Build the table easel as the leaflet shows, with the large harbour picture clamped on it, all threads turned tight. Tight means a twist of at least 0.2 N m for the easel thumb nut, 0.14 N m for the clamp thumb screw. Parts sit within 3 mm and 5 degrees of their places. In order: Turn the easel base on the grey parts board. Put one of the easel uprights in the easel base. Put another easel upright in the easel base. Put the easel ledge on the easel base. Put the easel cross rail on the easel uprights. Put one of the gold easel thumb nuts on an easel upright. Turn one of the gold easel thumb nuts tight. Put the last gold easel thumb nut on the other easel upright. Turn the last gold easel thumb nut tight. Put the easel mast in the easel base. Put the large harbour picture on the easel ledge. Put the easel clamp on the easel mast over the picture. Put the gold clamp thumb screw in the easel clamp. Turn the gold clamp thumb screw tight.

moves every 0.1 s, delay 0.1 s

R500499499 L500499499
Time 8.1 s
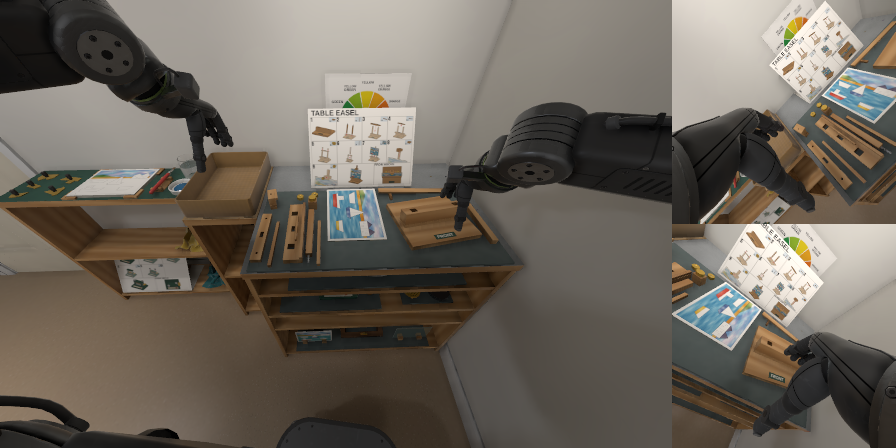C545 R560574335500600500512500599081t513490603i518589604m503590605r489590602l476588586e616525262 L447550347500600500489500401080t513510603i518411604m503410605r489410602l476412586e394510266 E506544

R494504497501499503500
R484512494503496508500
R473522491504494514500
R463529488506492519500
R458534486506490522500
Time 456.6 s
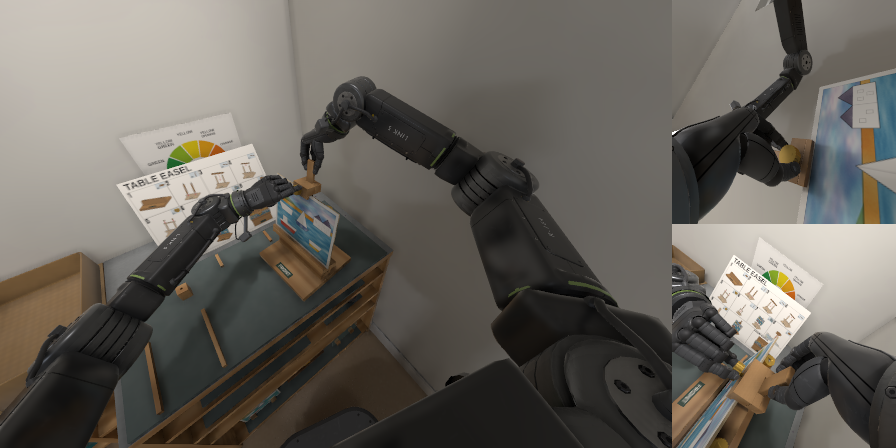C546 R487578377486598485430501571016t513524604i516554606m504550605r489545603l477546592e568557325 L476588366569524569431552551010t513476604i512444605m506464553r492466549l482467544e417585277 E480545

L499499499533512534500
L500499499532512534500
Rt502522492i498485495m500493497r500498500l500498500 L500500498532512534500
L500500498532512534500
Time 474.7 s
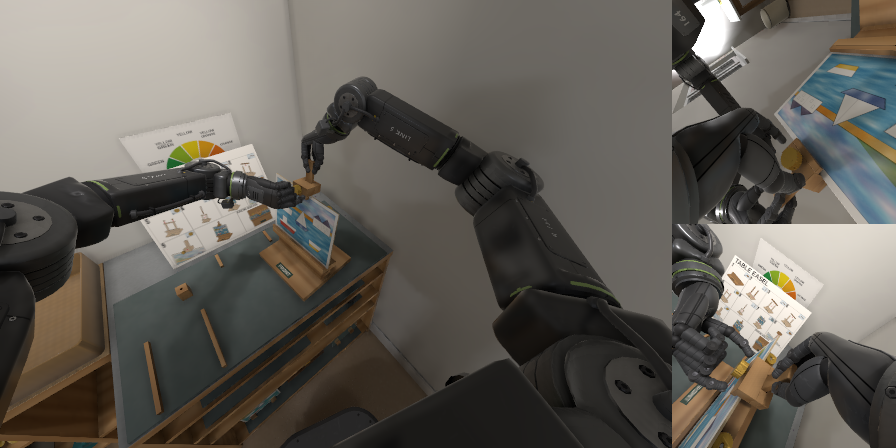C546 R487578375486598485430501571004t511530604i519545605m503549606r489541603l477543592e569557324 L474588363568523570431487571029t513490604i512432605m505463562r492466555l482467550e417545283 E480545

L492497489496490487500
L497499493495487484500
L501499495494485482500
L502499496494484481500
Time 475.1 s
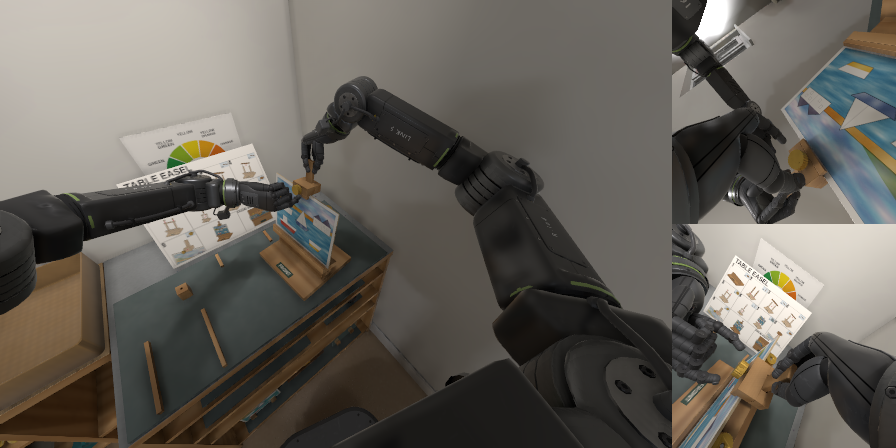C546 R487578375486598485430501571004t511530604i519545605m503549606r489541603l477543592e569557325 L474587362562518576422501563029t513490604i512432605m505463562r492466555l482467550e409548279 E480545

L502499496494484480500
L501500496494484480500
L501500496494484480500
L502499496494484480500
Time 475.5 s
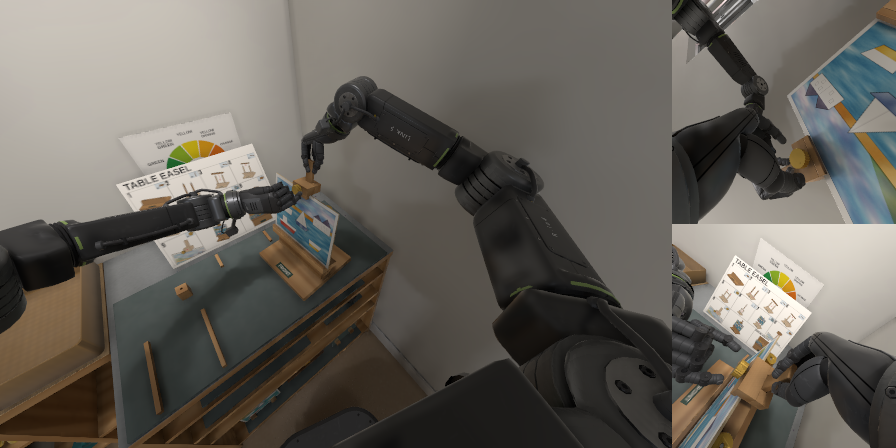C546 R487578375486598485430501571004t511530604i519545605m503549606r489541603l477543592e569557325 L474587362551512585415522548029t513490604i512432605m505463562r492466555l482467550e402555274 E480545

L502499496494484481500
L502499496494484481500
L502499496494484481500
L502499496494484480500
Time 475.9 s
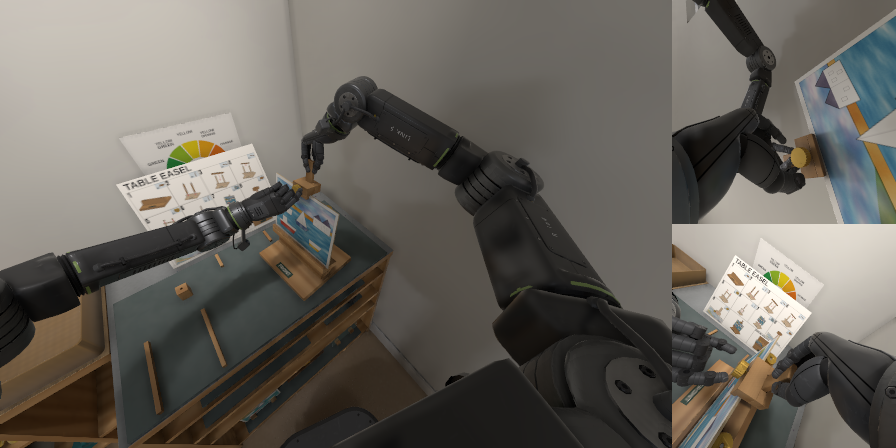C546 R487578375486598485430501571004t511530604i519545605m503549606r489541603l477543592e569557325 L474586361538509592415543531029t513490604i512432605m505463562r492466555l482467550e398567270 E480545

L502499497494483480500e502550484
L502499497494483480500
L503499497494484480500
L503499497494484480500
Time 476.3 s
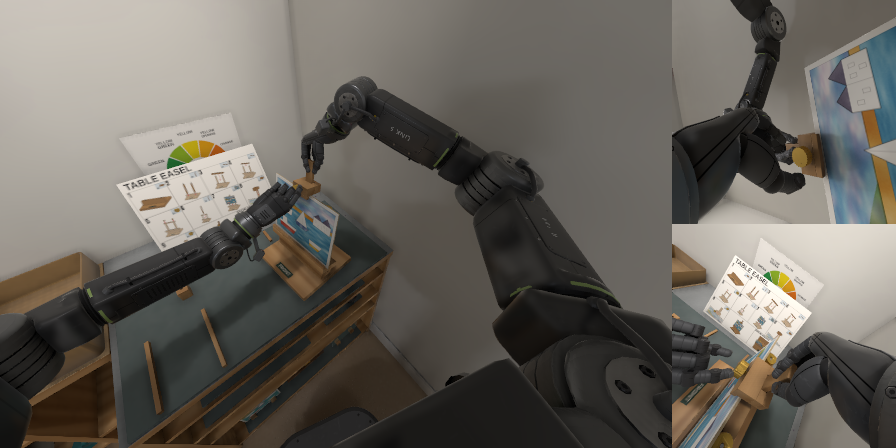C546 R487578375486598485430501571004t511530604i519545605m503549606r489541603l477543592e569557325 L475586361522509597422561512029t513490604i512432605m505463562r492466555l482467550e399583264 E480545

L503499497494484480500
L502498497494483480500
L502498496494483481500e529542489
L502498497494483481500
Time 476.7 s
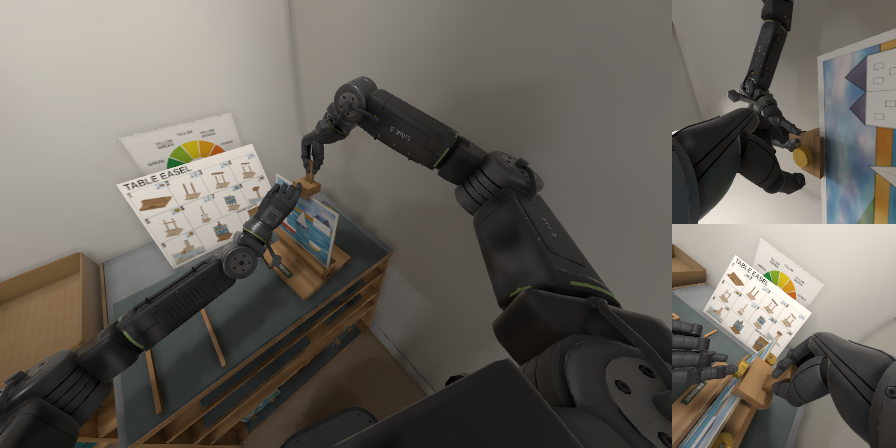C546 R487578375486598485430501571004t511530604i519545605m503549606r489541603l477543592e569557325 L475586361508513599436577495029t513490604i512432605m505463562r492466555l482467550e408600259 E480545

L502498497494483481500
L502499498494483481500
L502498498494483481500
L502499498494483481500
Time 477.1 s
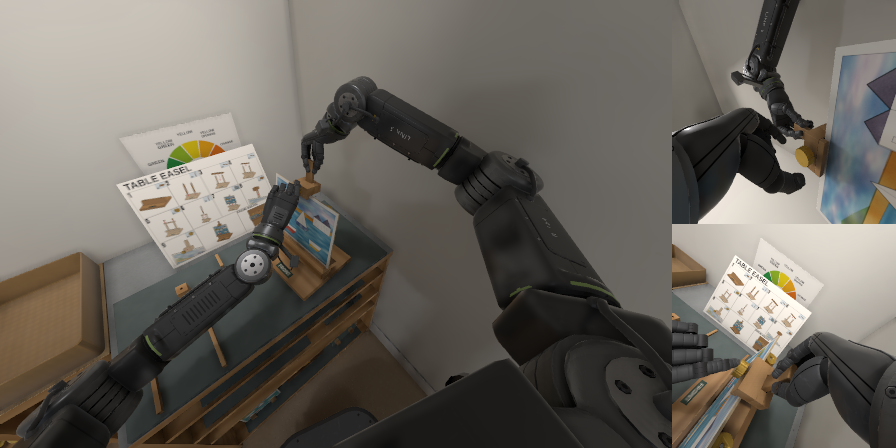C546 R487578375486598485430501571004t511530604i519545605m503549606r489541603l477543592e569557325 L475586361494520598455587480029t513490604i512432605m505463562r492466555l482467550e415606259 E480545

L502498498493483480500
L502498498493483480500e530510507
L502497498494483480500
Rt504513496m501493497 L502497498494483481500
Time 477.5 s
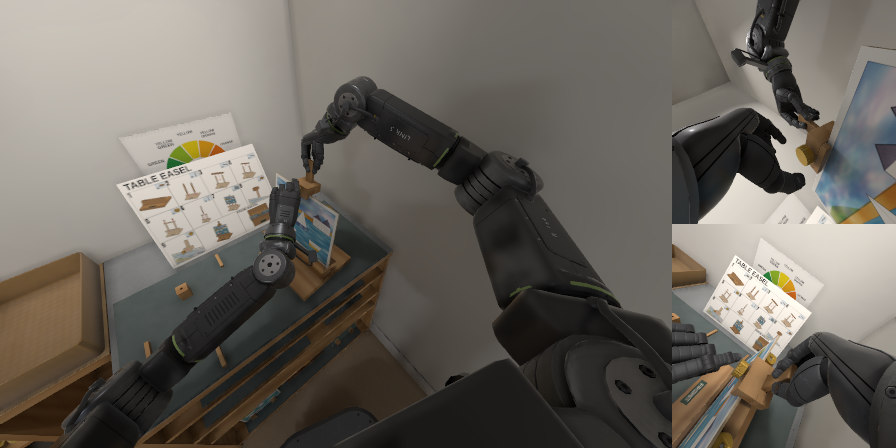C546 R487578375486598485430501571004t511530604i519545605m503549606r489541603l477543592e569557325 L475586360482530594479592467029t513490604i512432605m505463562r492466555l482467550e424610261 E480545

L502497498494484481500
L502498498494485483500
L502499500495487485500
L502501504497491490500
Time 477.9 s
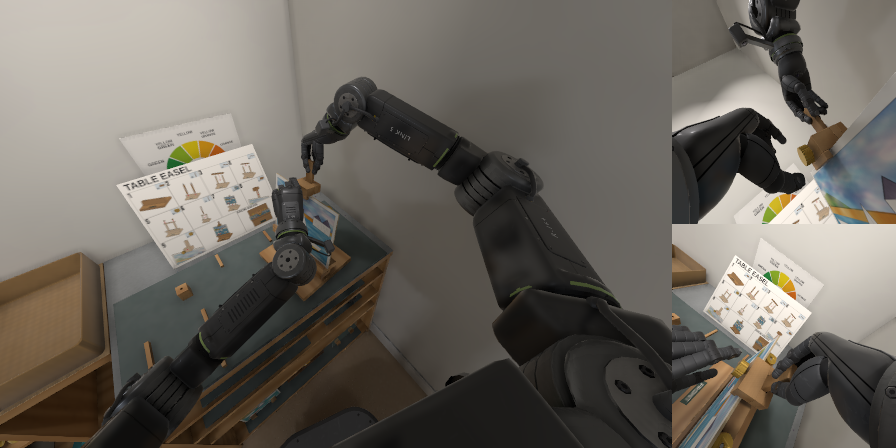C546 R487578375486598485430501571004t512530604i519545605m502549605r489541603l477543592e569557325 L476586360474540588503591459029t513490604i512432605m505463562r492466555l482467550e434613262 E480545

L503503508498495494500
L503505512
L503505513500499499500
L502504510
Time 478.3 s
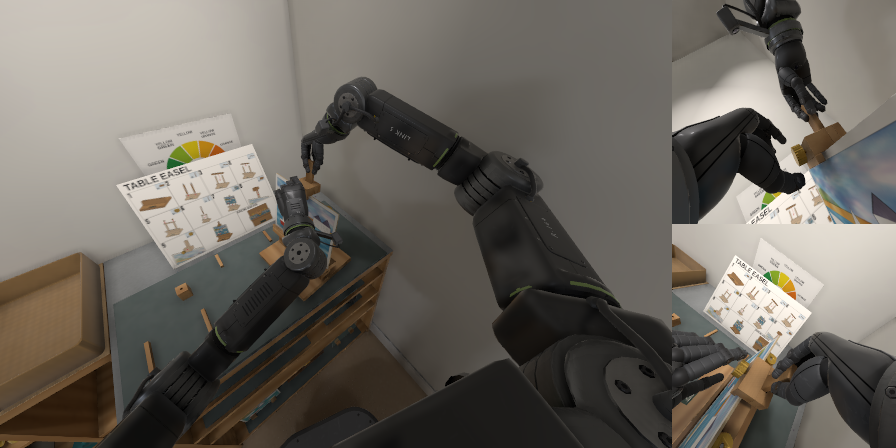C546 R487578375486598485430501571004t512530604i519545605m502549605r489541603l477543592e569557325 L477587364472543586509590458029t513490604i512432605m505463562r492466555l482467550e439612264 E480545

hold
L500500501
hold
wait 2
L499500499t500498500i500502500
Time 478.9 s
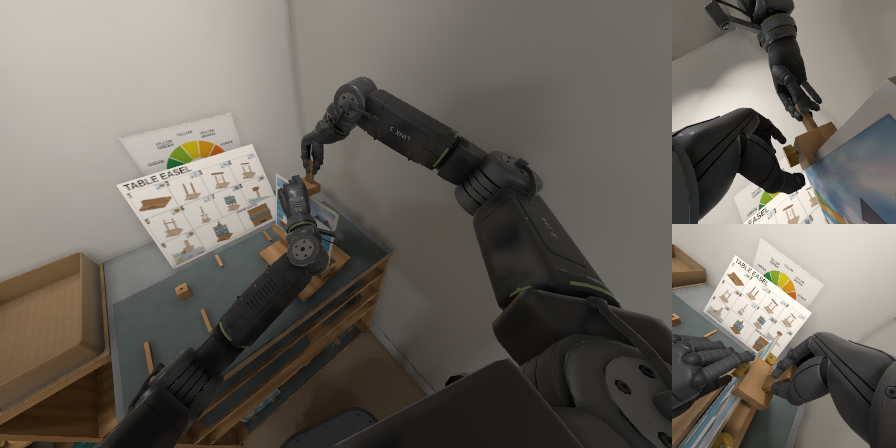C546 R487578375486598485430501571004t512530604i519545605m502549605r489541603l477543592e569557325 L477588365472543586510590458029t513489604i512432605m505463562r492466555l482467550e440612265 E480545

L499500500t500492500i501508500
Lt500498500i500502500
Lt500496500i500505500
Rt503514495 Lt500496500i500505500
Lt500496500i500505500
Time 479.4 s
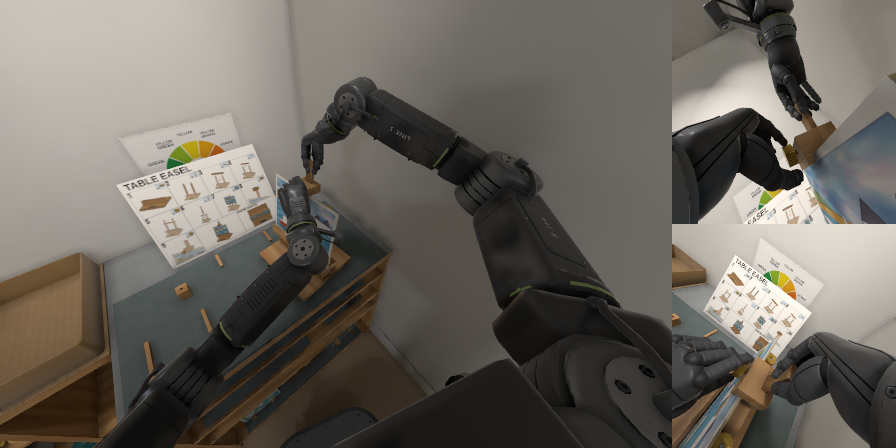C546 R487578375486598485430501571004t512530604i519545605m502549605r489541603l477543592e569557325 L477588366472543586510590458021t513485604i513438605m505463562r492466555l482467550e440612265 E480545

Lt500496500i500505500
Lt500496500i500505500
Lt500496500i500503500
Lt500496500i500500499
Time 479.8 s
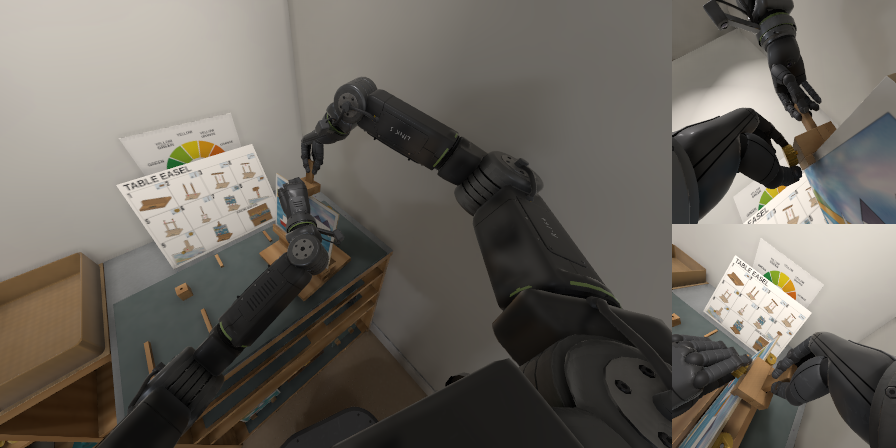C546 R487578375486598485430501571004t512530604i519545605m502549605r489541603l477543592e569557325 L477588366472543586509590458014t513480604i513442606m505463562r492466555l482467550e440612265 E480545

Lt500496500
Lt501490498i502513497
Lt502475490i504529489m500500498r500500498l500500498
Lt505463480i508540478m500500497l501500498
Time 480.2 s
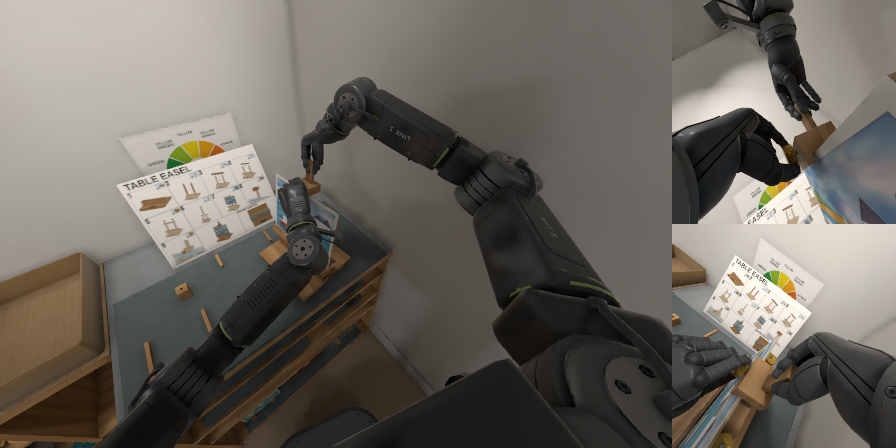C546 R487578375486598485430501571004t512530604i519545605m502549605r489541603l477543592e569557325 L477588366472543586510590458010t513476604i514444605m505463562r492466555l482467549e440612265 E480545

Lt505462479i507540476r500500497
L499500498501500501500m500500497l501499498
L499500498504501504500r500500498
L499501498509503509500m500500497r500500498l500500498
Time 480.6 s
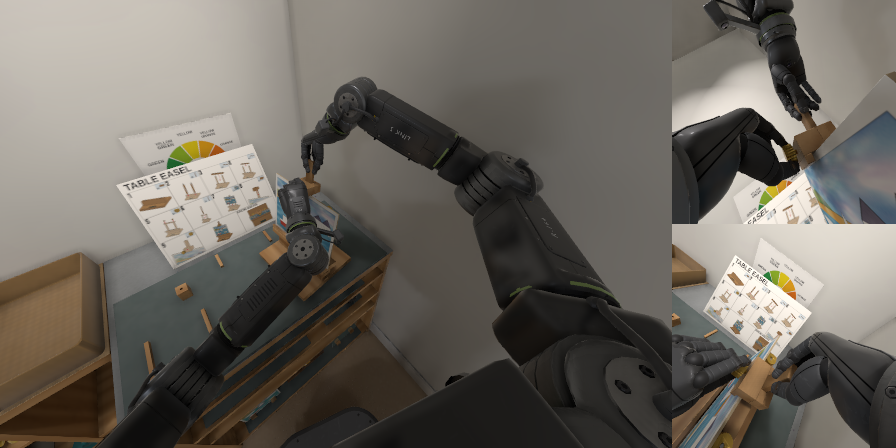C546 R487578375486598485430501571004t512530604i519545605m502549605r489541603l477543592e569557325 L477588366472541587509591459009t513475604i513443605m505463558r492466552l483466547e440612265 E480545

L499501498512505512500r500500498l500500498
L499502497514505514500
L499502497514506515500m500500498r500500498l500500498
L499502497514505514500
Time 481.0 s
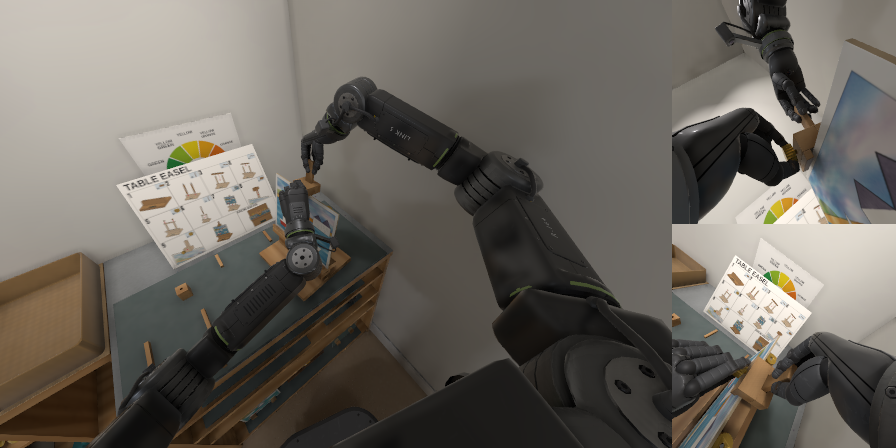C546 R487578375486598485430501571004t512530604i519545605m502549605r489541603l477543592e569557325 L477589365471526592494596472008t514475604i513443605m505463556r492466550l482466545e435611264 E480545

L499501498511504511500
Lm500499498r500499498l500499499
hold
L500499498
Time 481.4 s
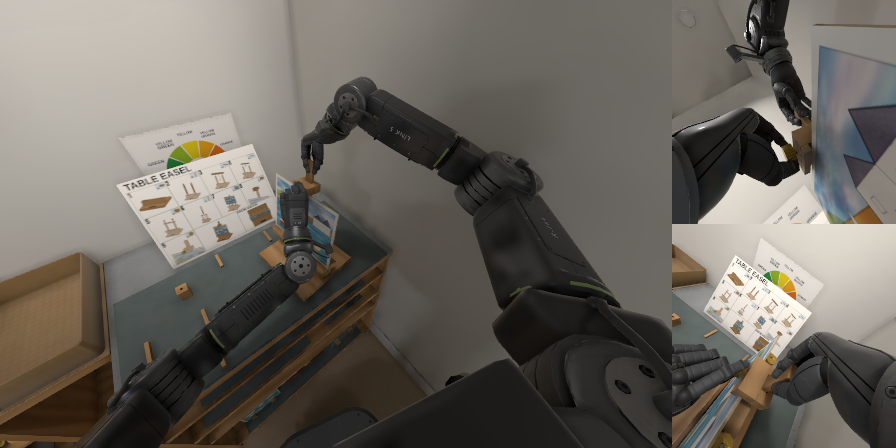C546 R487578375486598485430501571004t512530604i519545605m502549605r489541603l477543592e569557325 L477589365473514595484597481009t513474604i513443605m505462553r492466548l482466543e432610264 E480545

hold
hold
L499500498504502503500r500499499
L499501498508503507500e490492505
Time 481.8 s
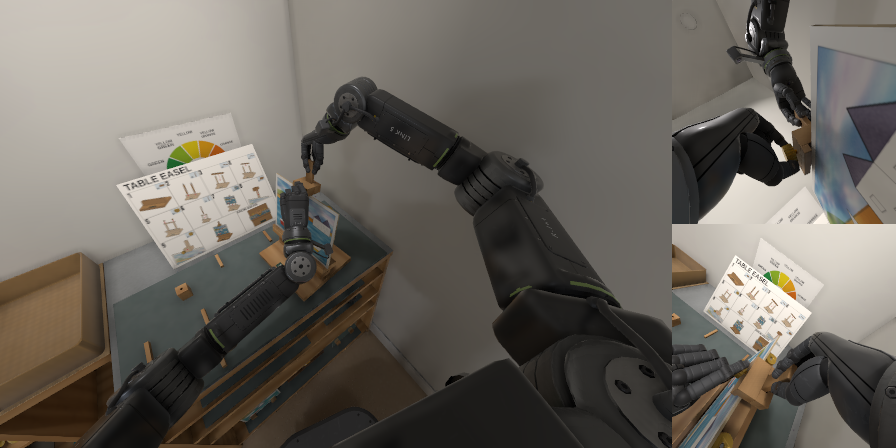C546 R487578375486598485430501571004t512530604i519545605m502549605r489541603l477543592e569557325 L477589365473513595484597482009t513474604i513443605m505462553r492465547l482465543e432610264 E480545

L498502498511504511500
L498501498512504512500
L498501498509503510500
L499500498506502506500
